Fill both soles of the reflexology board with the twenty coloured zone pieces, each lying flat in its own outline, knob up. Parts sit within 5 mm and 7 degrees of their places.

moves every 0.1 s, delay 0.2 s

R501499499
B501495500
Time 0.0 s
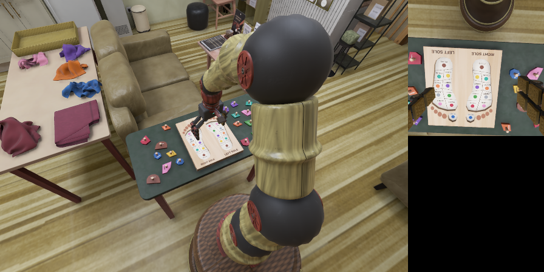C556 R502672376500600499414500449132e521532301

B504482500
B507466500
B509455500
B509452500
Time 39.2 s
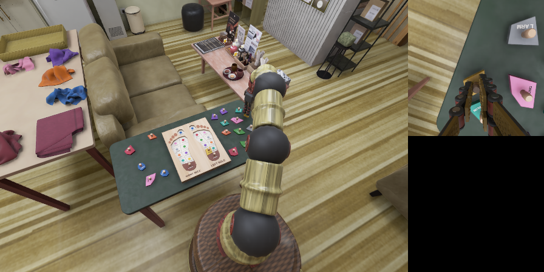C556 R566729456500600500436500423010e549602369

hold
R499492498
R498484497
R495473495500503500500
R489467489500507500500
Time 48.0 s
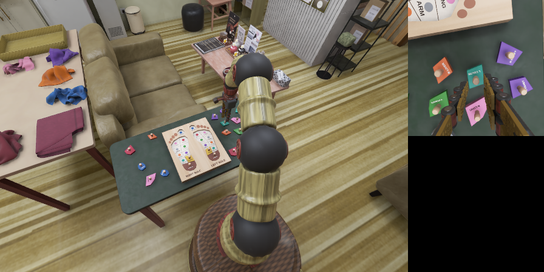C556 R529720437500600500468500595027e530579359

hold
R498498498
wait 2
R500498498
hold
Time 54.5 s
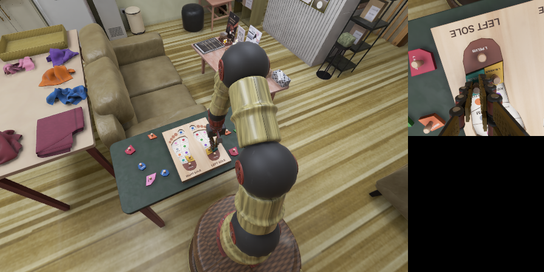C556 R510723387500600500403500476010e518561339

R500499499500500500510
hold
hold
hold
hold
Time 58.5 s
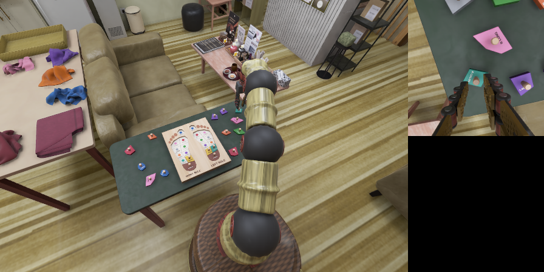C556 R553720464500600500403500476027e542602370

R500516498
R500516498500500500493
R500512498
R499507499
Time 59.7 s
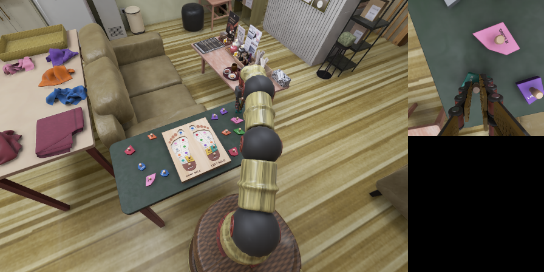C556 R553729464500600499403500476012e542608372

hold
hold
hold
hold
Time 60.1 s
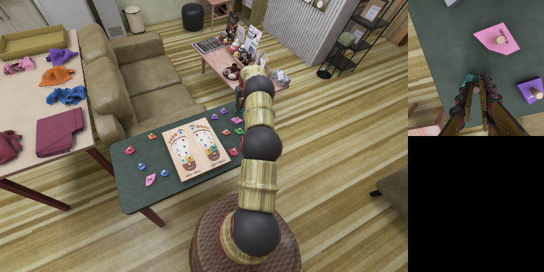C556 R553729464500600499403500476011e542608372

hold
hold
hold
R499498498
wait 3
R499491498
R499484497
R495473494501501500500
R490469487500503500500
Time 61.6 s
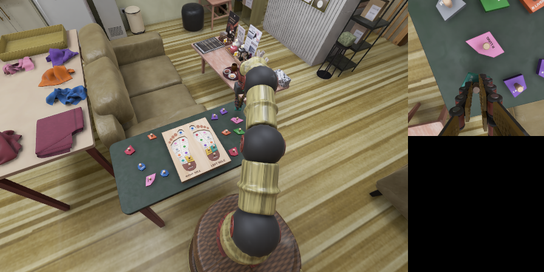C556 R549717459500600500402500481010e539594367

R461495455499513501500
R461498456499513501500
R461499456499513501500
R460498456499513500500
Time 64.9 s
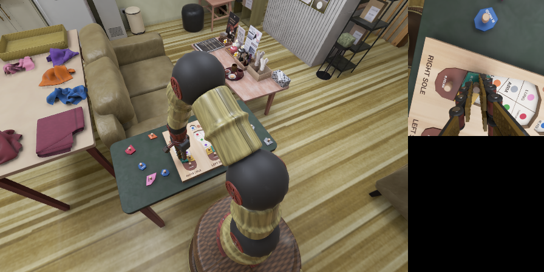C556 R467720367500600500427501569010e494558325

hold
R501499500
R501500500
R501502500
R501503500
R501504500
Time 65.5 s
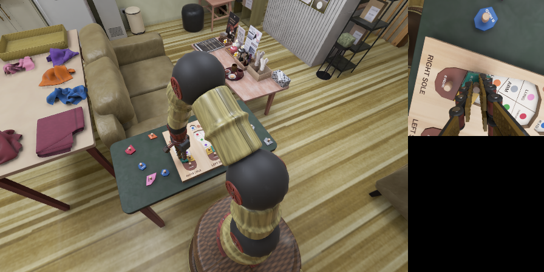C556 R467720367500600500427501569010e494558326

R501504499
R502504499
R502503499
R502502499
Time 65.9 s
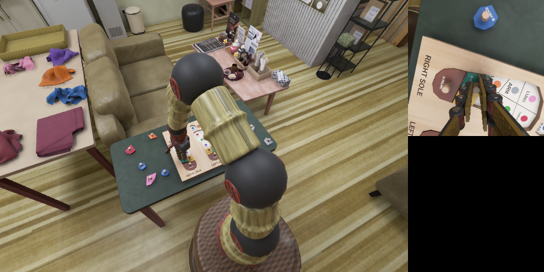C556 R467722367500600500427501569010e493560327

R501501499
R501500499500500500510
hold
hold
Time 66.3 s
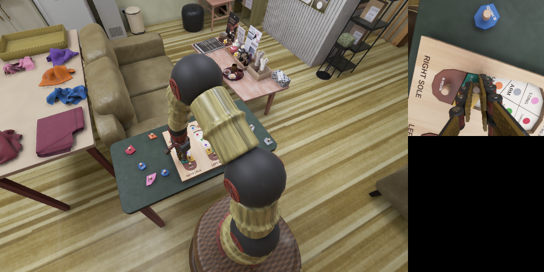C556 R467724367500600500427501569010e493560327

hold
hold
hold
hold
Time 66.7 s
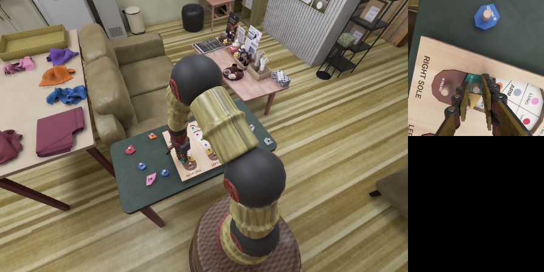C556 R467724367501600500427501569020e492560327

hold
R501493500
R501486500
R500479501
R498478502500500500507
R490484509
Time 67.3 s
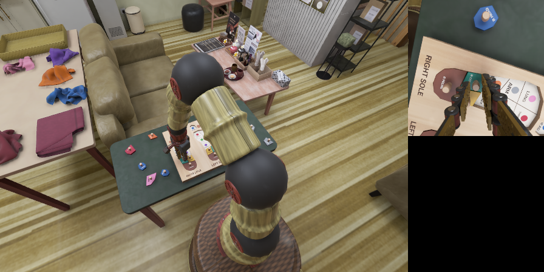C556 R468721367500600500427501569020e493559326

R482492516
R471497525
R464499531
R461498534
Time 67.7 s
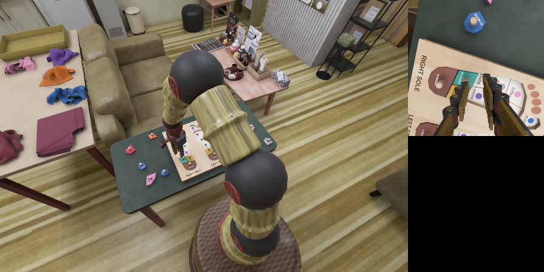C556 R459715374501600500427501569027e491558326

R461498534
R461497534
R461498533
R460498534
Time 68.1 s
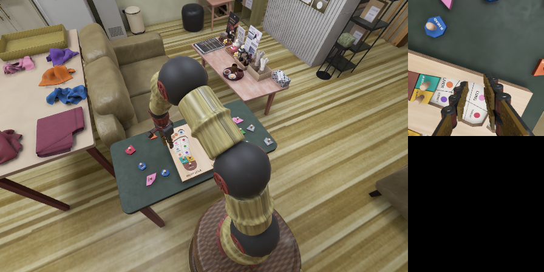C556 R443715388501600499427502569027e483566332

R461499534
R462501533
R465503530
R472505524
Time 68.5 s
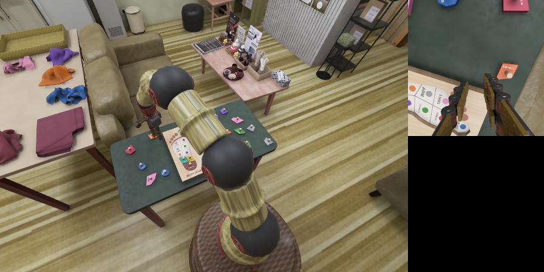C556 R426716402501600499427502569027e475578339

R481506517
R491506508
R498504502
hold
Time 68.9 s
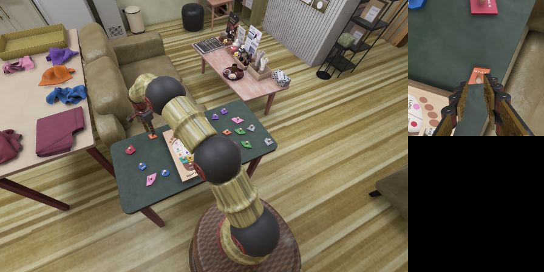C556 R417719409501600499427502569027e471586342

hold
R501499500
hold
R501500500
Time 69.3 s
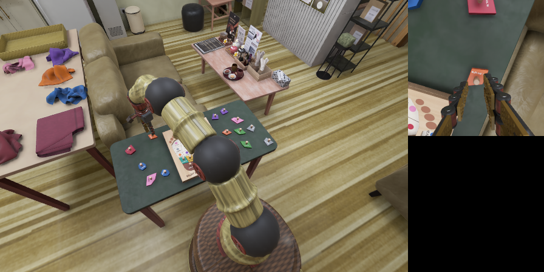C556 R416720409501600500427501569027e470588343

R502504499
R502511499
R502516499
R501516500500500500493
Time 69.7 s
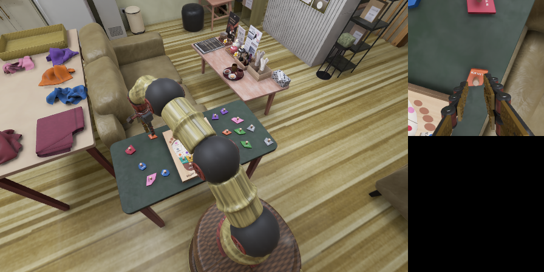C556 R417722409501600500427501569027e470588343

R501512500
R501507499
R501502499
hold
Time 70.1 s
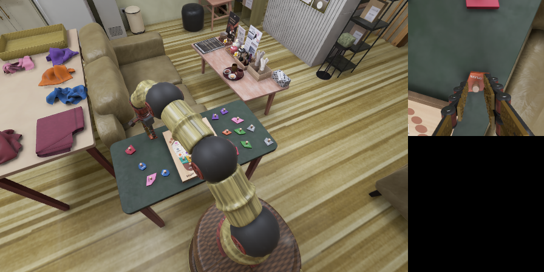C556 R417728409501600499427501569027e469593344

hold
R502498500500500501486
R502499500
hold
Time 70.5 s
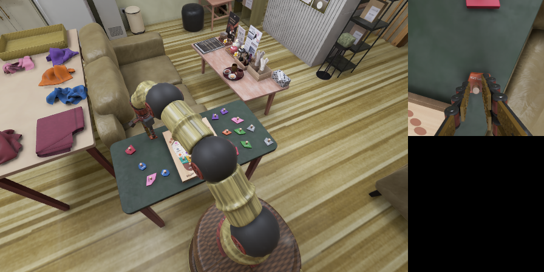C556 R417729409501600500427501569017e468594345

hold
hold
hold
hold
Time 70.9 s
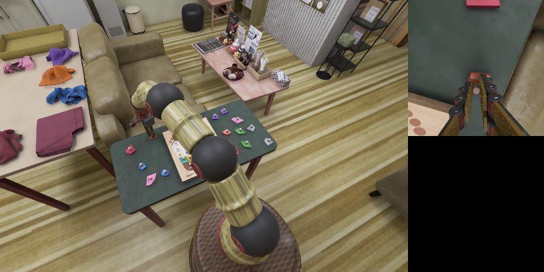C556 R417729409500600500427500569011e469594345

hold
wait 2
R506492499500498500500
R513484498500494500500
R525474496501489500500
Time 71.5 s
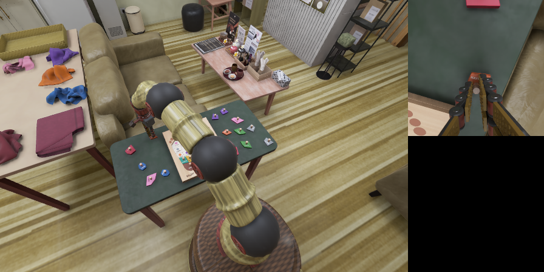C556 R417729409500600500427501568010e469594345

R535469494500485500500
R542467493499481500500
R546470494499479499500
R548480493499478499500
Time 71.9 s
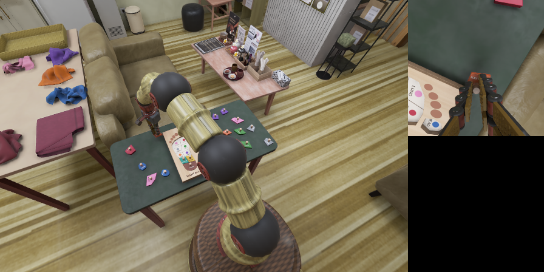C556 R430717408499600500414499551010e477579342

R548489493500478499500
R547495493500479499500
R547497493500479499500
R547498493499478499500
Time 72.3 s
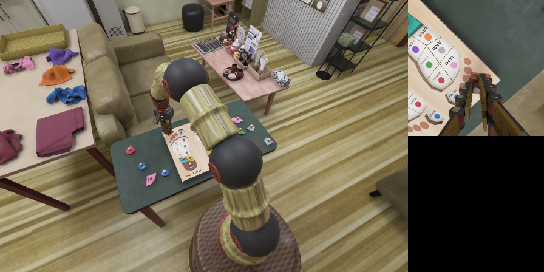C556 R449712405500600500403500522010e488569339

R548499493499478499500
R547499494500479500500
R547499493500479500500
R547498493500478499500
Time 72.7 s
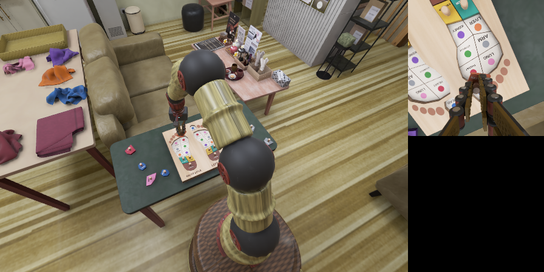C556 R468712403500600500400500491010e498564338

R547498493500478499500
R547500492500478499500
R546500493500478499500
R545504493500479499500
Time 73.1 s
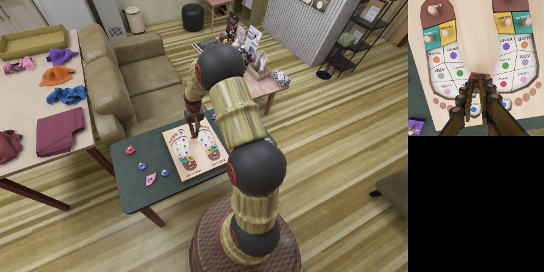C556 R487712400499600500408499461010e508560338

R542509493500481499500
R533514494500485499500
R523514496500489499500
R512512498500494499500
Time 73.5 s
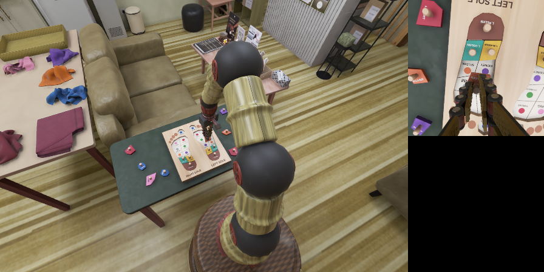C556 R504716398500600500422499437010e516560339

R504508498
R500503498
hold
hold
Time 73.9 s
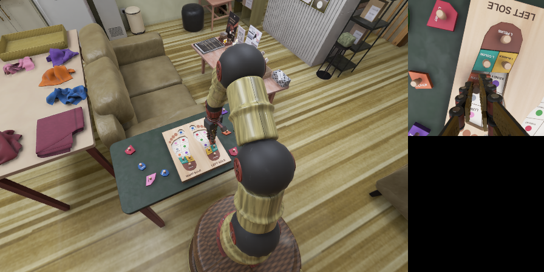C556 R507720398501600499426500433010e517563341

hold
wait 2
R499499499
hold
R499498498
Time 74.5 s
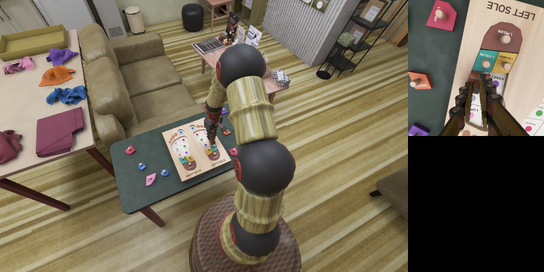C556 R507720398500600499425500433010e517563341

hold
hold
hold
R500499499
R500500499
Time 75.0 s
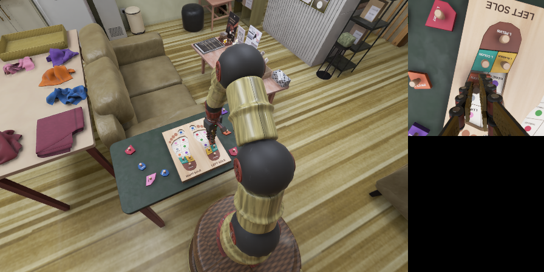C556 R507720398500600499425500433010e517563341

R500502499
R500503499
R500504499
R500504499
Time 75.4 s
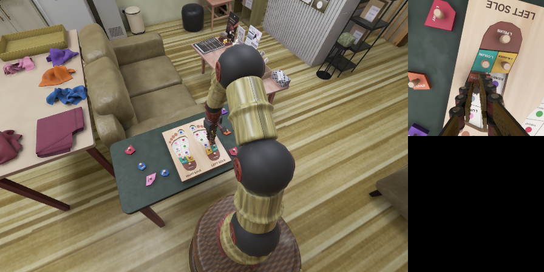C556 R507721398501600499425500433010e517564342

R501504499
R501503499
R501502498
hold
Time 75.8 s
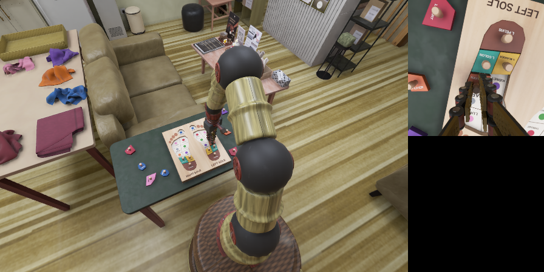C556 R507723398501600499425500433010e516565342

R500499499500500501510
hold
hold
hold
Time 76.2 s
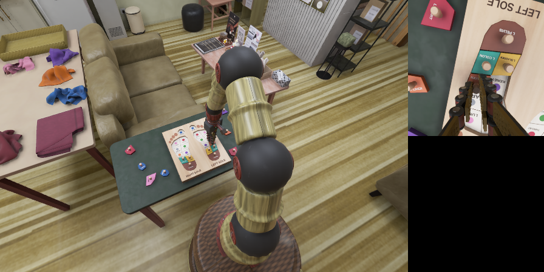C556 R507724398500600499425499434010e517565343

hold
hold
hold
hold
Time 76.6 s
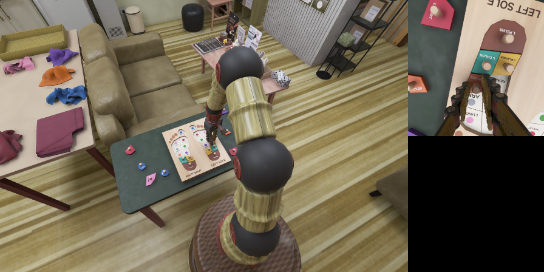C556 R507724398500600499425499433020e517565343

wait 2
R500492499
R500486499
R501479499
R503478500500503499507
R507483506500510500500
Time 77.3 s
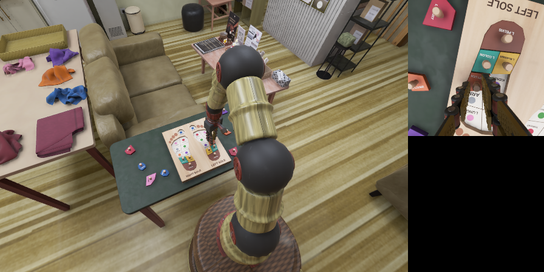C556 R507721397500600499425499433020e517562341

R513492511500517500500
R521497517500526500500
R526498521500532500500
R529498523500536500500
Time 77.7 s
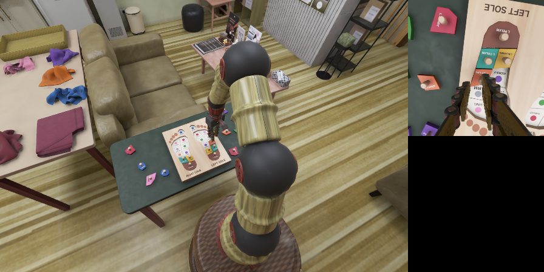C556 R511715401500600500415500447024e521561341

R529499523500536500500
R528501522500535499500
R526503521501533499500
R520505516501526499500
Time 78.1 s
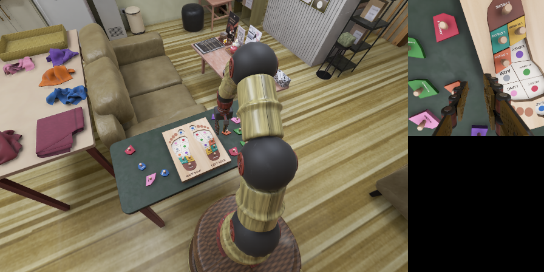C556 R521716410499600499401499490027e525564344

R513507510501518500500
R507506505501510500500
R502504501
hold
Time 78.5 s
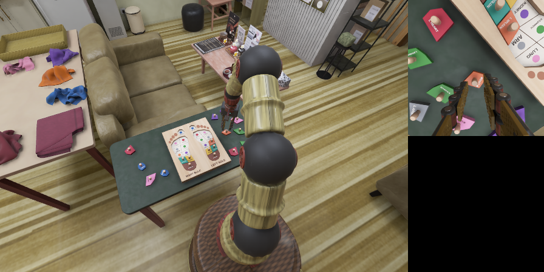C556 R530719417500600499405500530027e530569349

Re498502508
R500498499
hold
R500499499
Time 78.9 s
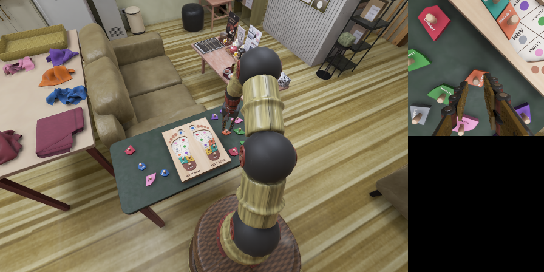C556 R530720418500600500405500531027e530569350

R500505498
R500511498
R500516498
R500515500500500500493
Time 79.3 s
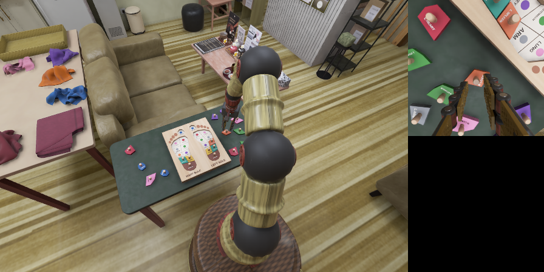C556 R530722418500600500405500531027e530571352

R500512499
R500507499
hold
hold
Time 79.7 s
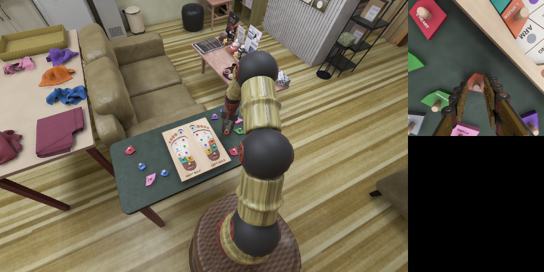C556 R530728418500600499405500531027e530575354

R499498499
R499499499500500500486
hold
hold
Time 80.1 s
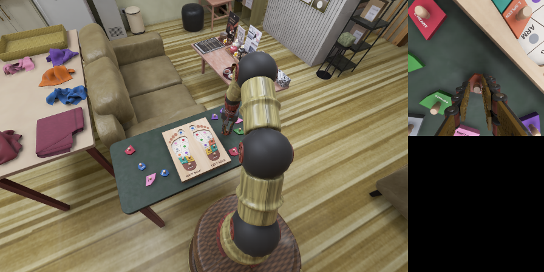C556 R530729418500600500405500531021e530575354

hold
hold
hold
hold
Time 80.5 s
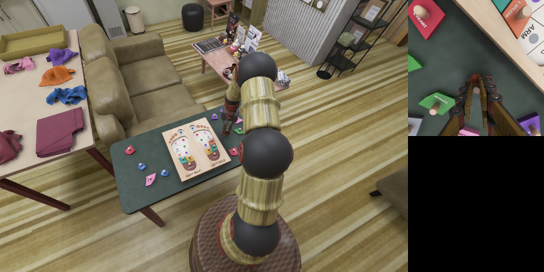C556 R530729418500600500405500531011e530576354

hold
hold
hold
R495492496500495500500
R489484492500489500500
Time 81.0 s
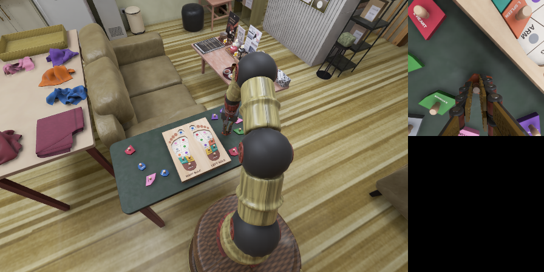C556 R530729418500600500405500531010e530576354

R480475487501478499500
R471469481500468500500
R464467478500460500500
R461470476499457500500
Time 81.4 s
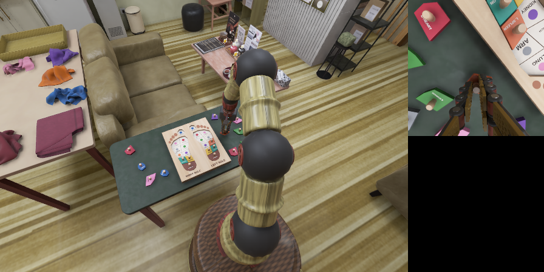C556 R524722414500600501400500509010e526568348

R460480475499455500500
R460489475499455500500
R460496475499455500500
R460497476499455501500
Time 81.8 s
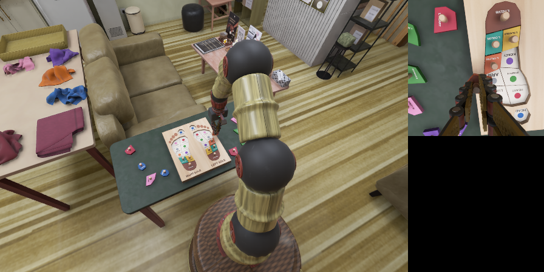C556 R509712405500600500414501449010e517559340

R460498476499455501500
R460498476500455501500
R460498475500455501500
R461499474500455500500
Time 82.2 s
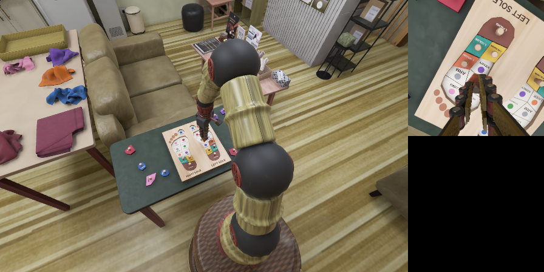C556 R492712395500600500463500407010e509557335

R461499476500455500500
R461501476499455501500
R462505477499456501500
R465510478499459501500
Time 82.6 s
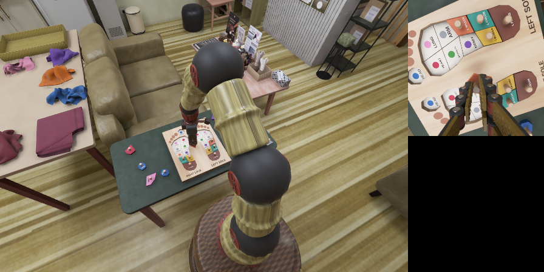C556 R476712385501600500527500404010e500556330

R472513483500468501500
R481514488500478501500
R492512493500488501500
R498508497
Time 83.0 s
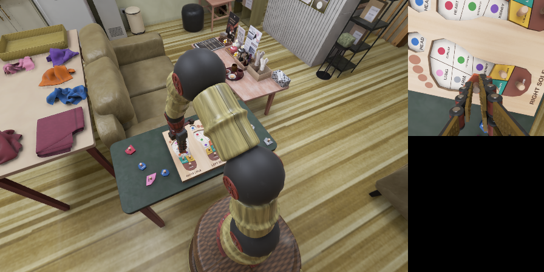C556 R463716377501600500572499431010e492559328

hold
hold
hold
R501499500
